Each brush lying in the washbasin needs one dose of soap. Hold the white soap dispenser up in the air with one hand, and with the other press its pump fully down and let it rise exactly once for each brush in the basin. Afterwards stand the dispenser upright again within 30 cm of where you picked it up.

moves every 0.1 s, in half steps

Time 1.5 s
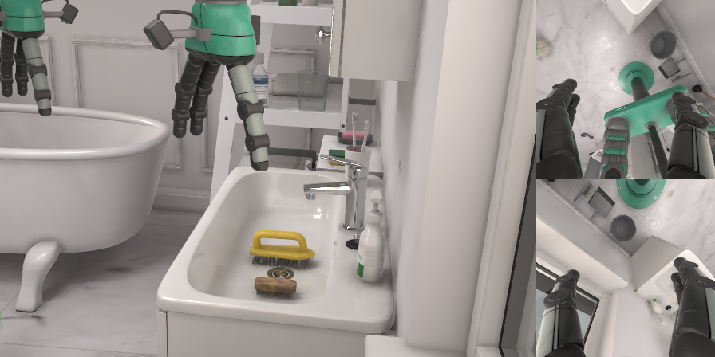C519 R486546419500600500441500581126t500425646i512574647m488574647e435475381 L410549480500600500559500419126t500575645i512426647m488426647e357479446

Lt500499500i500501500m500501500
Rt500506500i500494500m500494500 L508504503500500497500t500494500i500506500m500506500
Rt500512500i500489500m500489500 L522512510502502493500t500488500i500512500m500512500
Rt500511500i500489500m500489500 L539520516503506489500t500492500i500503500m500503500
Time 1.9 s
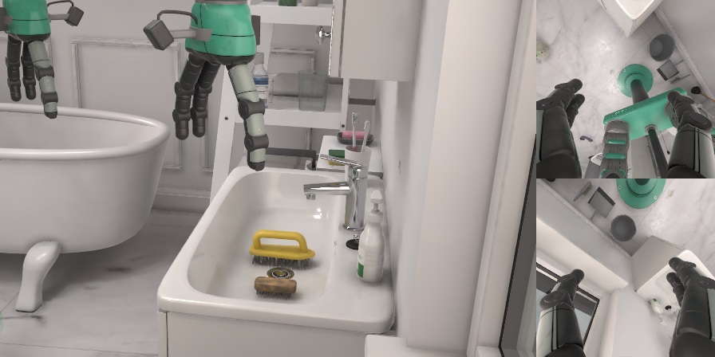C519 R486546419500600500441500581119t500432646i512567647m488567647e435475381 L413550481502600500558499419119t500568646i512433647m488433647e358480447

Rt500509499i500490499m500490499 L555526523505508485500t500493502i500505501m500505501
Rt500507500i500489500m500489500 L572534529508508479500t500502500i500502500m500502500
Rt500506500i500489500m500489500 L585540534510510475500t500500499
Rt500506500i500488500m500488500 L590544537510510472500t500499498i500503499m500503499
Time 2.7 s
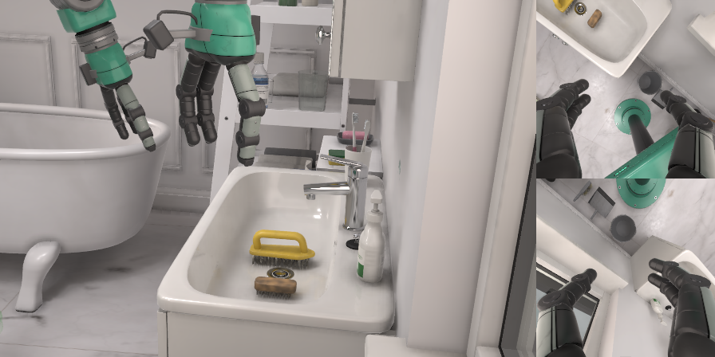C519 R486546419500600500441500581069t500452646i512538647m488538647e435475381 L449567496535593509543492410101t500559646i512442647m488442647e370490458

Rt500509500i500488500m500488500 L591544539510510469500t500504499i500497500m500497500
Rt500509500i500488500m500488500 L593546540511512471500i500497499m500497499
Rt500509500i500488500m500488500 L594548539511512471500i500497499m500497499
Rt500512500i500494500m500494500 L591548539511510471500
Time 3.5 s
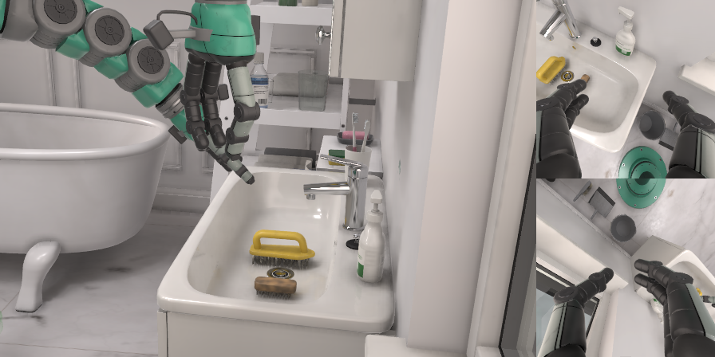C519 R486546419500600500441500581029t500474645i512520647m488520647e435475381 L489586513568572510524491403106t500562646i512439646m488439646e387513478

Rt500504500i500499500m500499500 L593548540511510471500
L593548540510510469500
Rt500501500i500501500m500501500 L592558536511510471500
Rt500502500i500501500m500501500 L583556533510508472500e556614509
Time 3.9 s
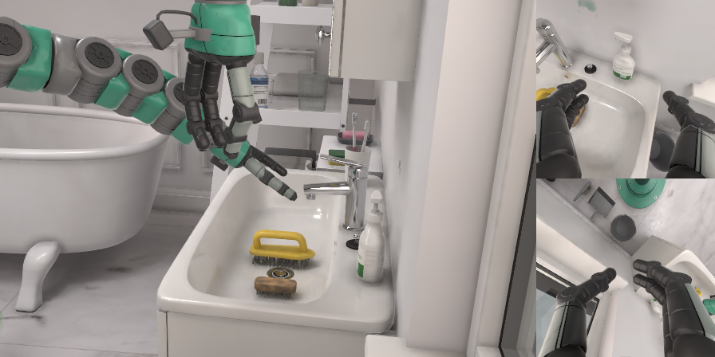C519 R486546419500600500441500581022t500478645i512518646m488518646e435475381 L509596521581557508514493401106t500562646i512439646m488439646e398534486

Ri500501500m500501500 L574556528510506475500e558604502
L567550526508506476500e557598497
L561548520510506478500e554600492
L559546517510506478500e553600490
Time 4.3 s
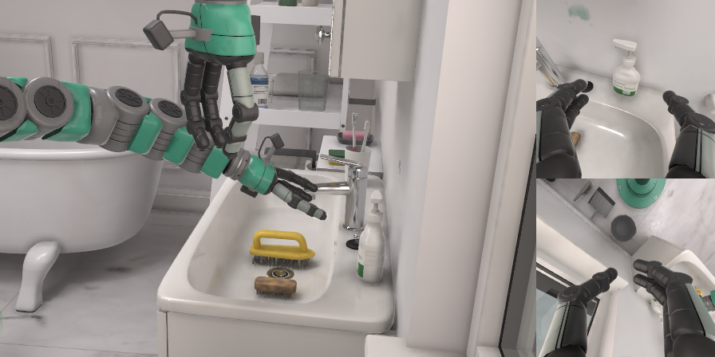C519 R486546419500600500441500581022t500480645i512519646m488519646e435475381 L523607525589545505508497400106t500562646i512439646m488439646e411555486

L551548508507504481500e546598485
L539540508507502483500e538594482
L528528501505502488500e528576483
L520518501503502492500
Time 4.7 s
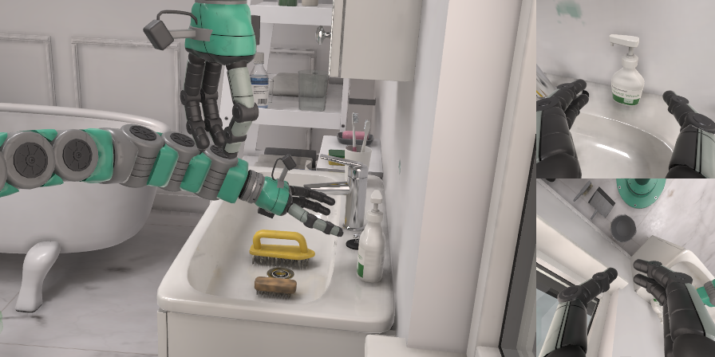C519 R486546419500600500441500581022t500480645i512519646m488519646e435475381 L531614527593536504504499400106t500562646i512439646m488439646e419573483

L510512499
L504504502502500496500
hold
hold
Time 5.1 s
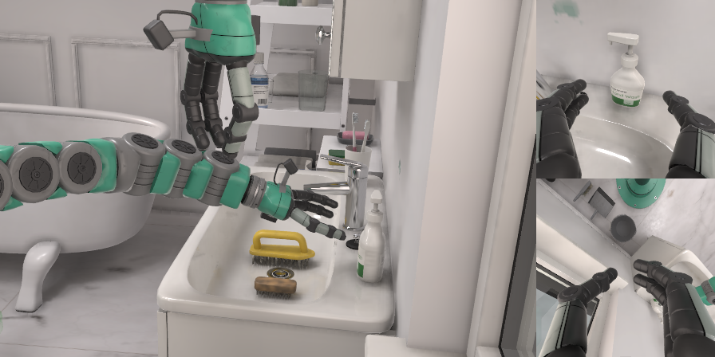C519 R486546419500600500441500581022t500480645i512519646m488519646e435475381 L532615527594534504504500400106t500562646i512439646m488439646e420577483

hold
hold
L511510501500502500500t500494500i500505500m500505500
L521522500
L533538500500504500500i500505500m500505500
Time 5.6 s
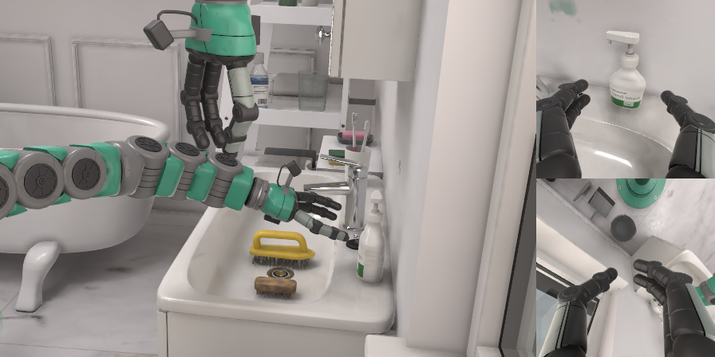C519 R486546419500600500441500581022t500480645i512519646m488519646e435475381 L534617527594534503503500400098t500558646i512442646m488442646e422580483

L540546499500508500500i500503500m500503500
L545546500500508500500
L547544498500506500500i500504500m500504500
L545534497500504497500t500490501i500511501m500511501
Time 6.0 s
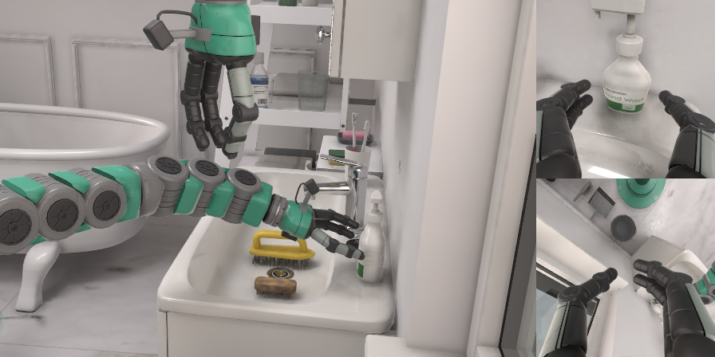C519 R486546419500600500441500581022t500480645i512519646m488519646e435475381 L543626527593536498498500400093t500556646i512446646m488446646e429593488

L538524498t500497500i500505500m500505500
L530516497t500498499i500505500m500505500
L521510500t500500499i500504500m500504500
L511504501t500498500i500505500m500505500
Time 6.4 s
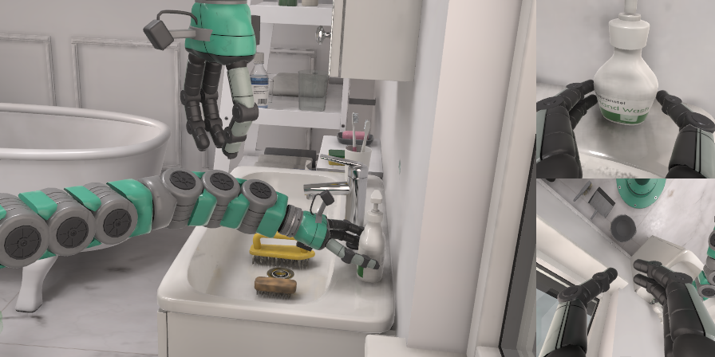C519 R486546419500600500441500581022t500480645i512519646m488519646e435475381 L550630526594535498497500400081t500552645i512453647m488453647e432600492

Lt500496500i500505500m500505500
L501500499t500495500i500505500m500501500
Lt500495500i500505500m500499500
Lt500498500i500502500m500502500
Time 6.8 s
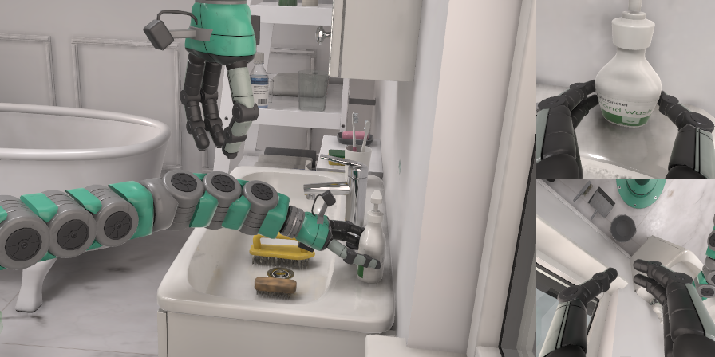C519 R486546419500600500441500581022t500480645i512519646m488519646e435475381 L550630526594534498498500400075t500548646i512457647m488455647e432601493

Lt500488499i500510499m500510499
Lt500478498i500517498m500518498
Lt500474496i500521497m500520497
hold
Lt500472495i500523496m500522497
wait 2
R502502517503498497500 L497488500
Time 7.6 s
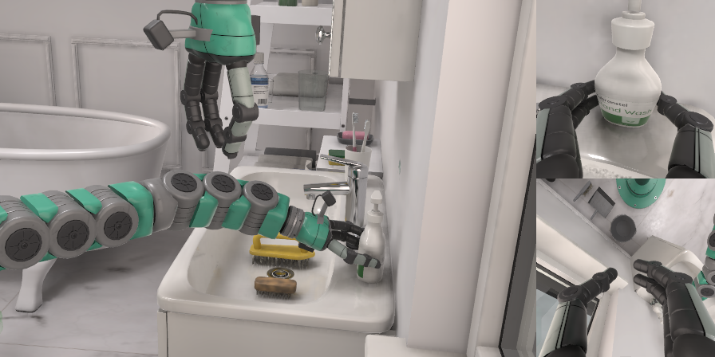C519 R486546420500600500441500581022t500480645i512519646m488519646e435475381 L550630526594534498497500400071t500546645i512459646m488458646e432601493

R505504539509494495500 L493474501
R507506558513492491500 L489458502
R509508576516488488500 L484450506
R512510594521486484500 L471440515500496500500
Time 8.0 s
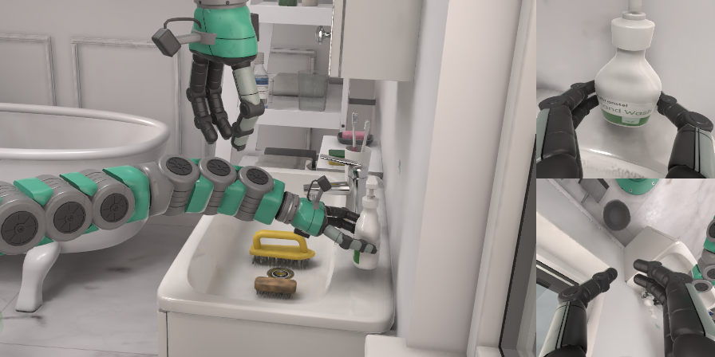C519 R487547433506599510435496576022t500480645i512519646m488519646e436476384 L547622527594534498498500400071t500546645i512459646m488458646e431593492

R513512607525484483500 L459438523500492500500
R513514610525484483500 L442450534499490501500
R513514610525484483500 L428456546500488503500
R514514611526484482500 L422470551500486503500
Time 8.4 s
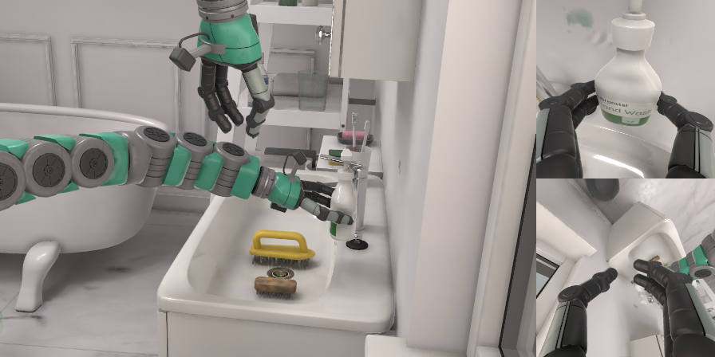C519 R490550457515595527427492567022t500480645i512519646m488519646e437478390 L534611535594534506506500400071t500546645i512459646m488458646e423577491

R514512611526484482500 L421478552501484501500e443446505
R514512611526484482500 L421480552501484501500
R514512611526482482500e510520534 L422486551500484503500
R511514611528482480500e512522535 L429482550499486501500
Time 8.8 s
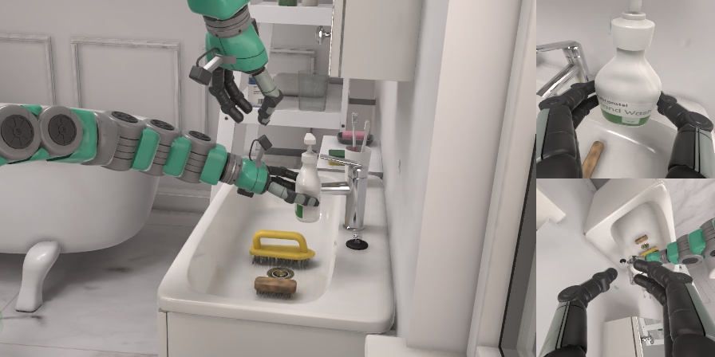C519 R493552481522586545418491556022t500480645i512519646m488519646e440482398 L518608546593533517518500402071t500546645i512459646m488458646e411566493

R513514610528484480500 L435488545499488501500
R513514610526484482500 L441486539501488501500
R514514611526484482500 L449486536501488501500
R514514611528484480500 L457490530499492501500
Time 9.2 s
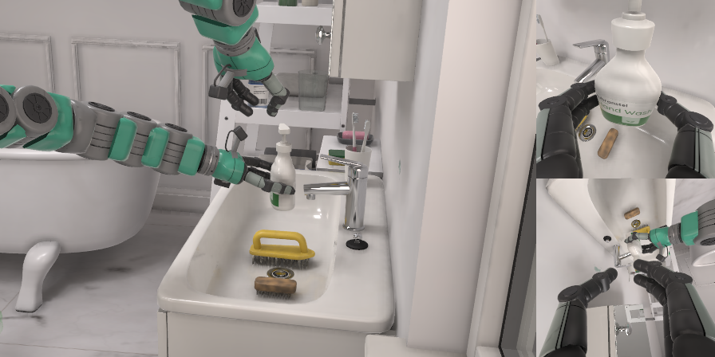C519 R496555505525574562411492545022t500480645i512519646m488519646e446487407 L506605554591534524526500403071t500546645i512459646m488458646e400561496

R514512611528484480500 L466492525499494501500
R515514613526484482500 L474494518501494501500
R515516613526484482500 L481494515501496501500
R517518609525486483500 L488496511
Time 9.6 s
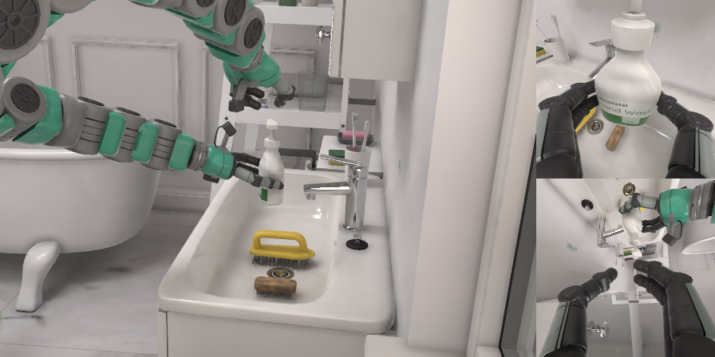C519 R499557529525559576406497533022t500480645i512519646m488519646e455496419 L501604558590534527529500404071t500546645i512459646m488458646e395558498

R520524603521488487500
R523530595516492491500
R521532583510494493500
R520530568506498495500
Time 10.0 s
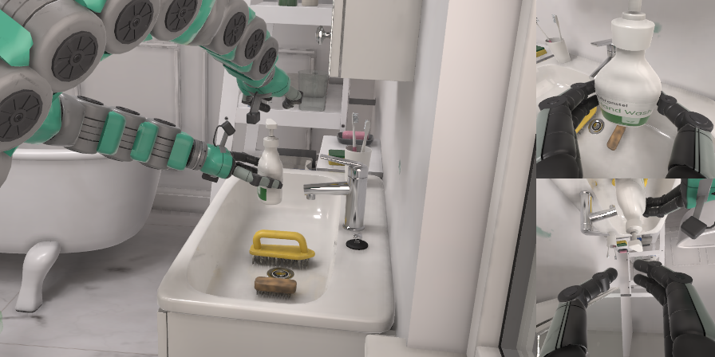C519 R504563548523552582404499527022t500480645i512519646m488519646e465507433 L500604558590534527529500404071t500546645i512459646m488458646e395558498

R518524553
R514522539 L500498500
R511512528
R506506513
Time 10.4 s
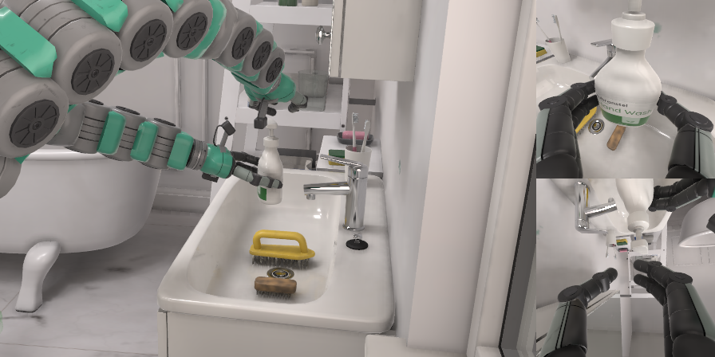C519 R506566555524551583404500527022t500480645i512519646m488519646e467513441 L501604558590534527529500404071t500546645i512459646m488458646e395558498

R503504506
R500502503501500499500
hold
hold
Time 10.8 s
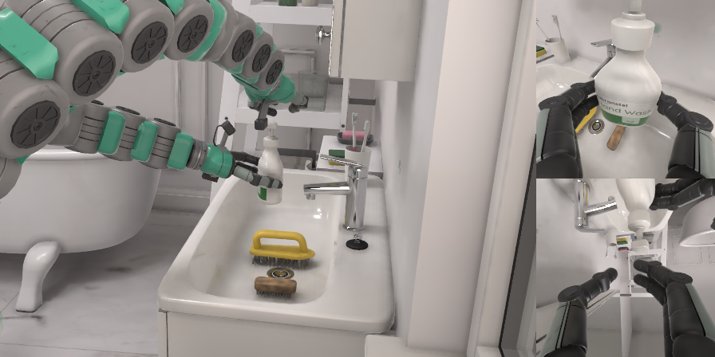C519 R507567556524550583404500528022t500480645i512519646m488519646e467514442 L501604558590534527529500404071t500546645i512459646m488458646e395558498

hold
R497508497
R495514497
R496520498
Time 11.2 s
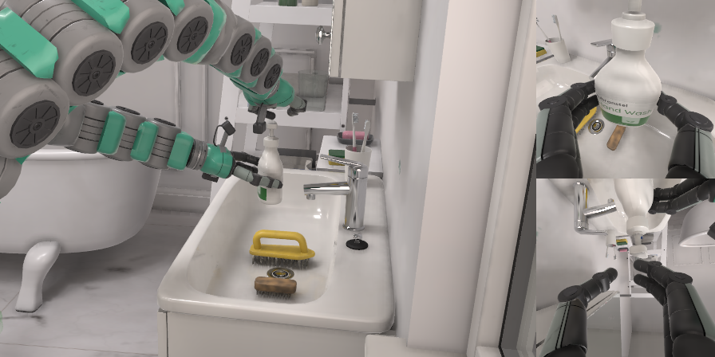C519 R506568556524550583404500528022t500480645i512519646m488519646e467514442 L501604558590534527529500404071t500546645i512459646m488458646e395558498

R500522500
R501524501
R500524500
R500524500
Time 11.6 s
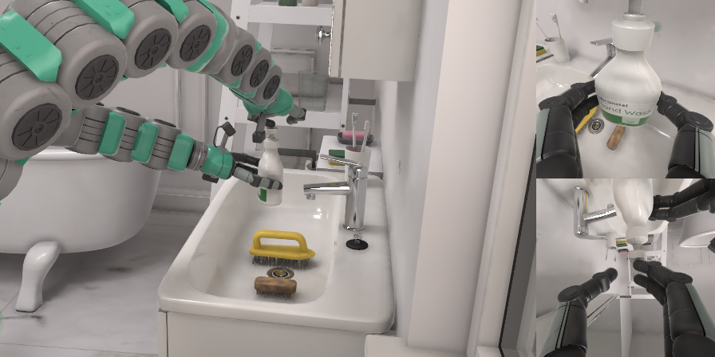C519 R506573556524550583404500528021t500480645i512518646m488519646e468516442 L501605558590535527529500404071t500546645i512459646m488458646e395558498

R500522500
R500522500i500502501
R500520500
hold
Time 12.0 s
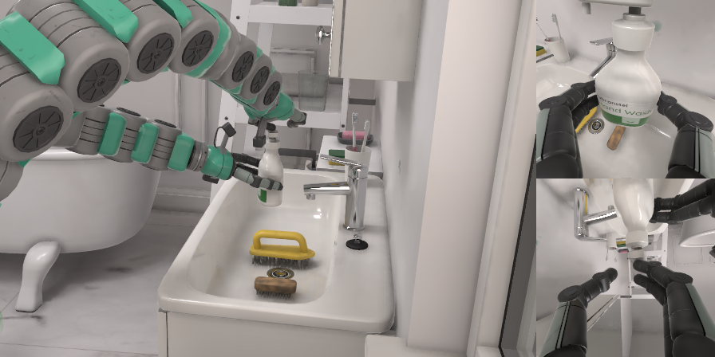C519 R506574556524549584404500528021t500480645i512518646m488519646e469518442 L501605558590535527529501404071t500546645i512459646m488458646e395558498

Ri500503502
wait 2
R497506500i500503502
R497496500
R499486501
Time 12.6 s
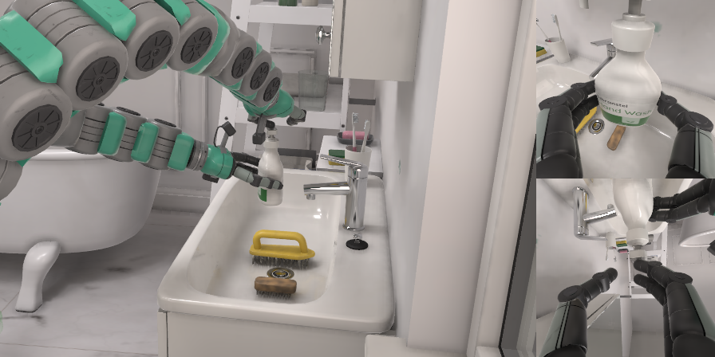C519 R506573555524550584404500528022t500480645i512519647m488519646e468517442 L501605558590534527529501404071t500546645i512459646m488458646e395558498

R500480503
R500476503
R500476503i500502501 L499498501
R501478516 L499500514500498500500
